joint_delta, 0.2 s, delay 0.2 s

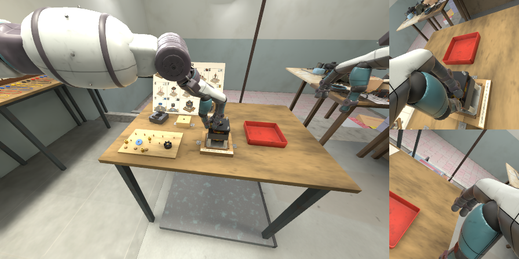R joints -12 105 63 108 83 -70 37, 727 -449 219, -1 0 -100, 100 -5 -1, 90, tips 22 3 153, 34 113 155, 9 113 154. L joints 146 41 -100 118 89 -52 26, 660 -20 141, 1 1 -100, -57 82 0, 0, tips 21 -49 153, 34 -69 155, 8 -68 154. Torso joints 276. Base. Head 4 38. Camera 266 6 417, 79 6 -61, 7 -100 0

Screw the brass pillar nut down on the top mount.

R501500500500500499500501t500500500i500500500m500500500 L390486614395740420009500t501494498i498506498m500504498 B500500500
